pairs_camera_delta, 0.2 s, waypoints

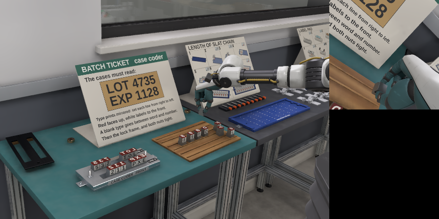R 150 -3 1468, -5 92 39, -67 -32 67, 5, tips 15 32 124, 16 60 125, 7 44 68, -9 40 60, -21 40 55. Base. Camera 637, 5 -92 -38

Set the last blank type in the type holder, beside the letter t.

position x=-71 y=+18 z=-77 rotation rx=-1.3 ry=-0.3 rz=+0.2 grip=-5 thumb thumb_x=+1 thumb_y=+19 thumb_z=-6 index index_x=+3 index_y=-18 index_z=-8 middle middle_x=+0 middle_y=+0 middle_z=-4 ring ring_x=+0 ring_y=+1 ring_z=-3 little little_x=+0 little_y=+1 little_z=-2 | base forward=+0 left=+0 turn_left=+0.0
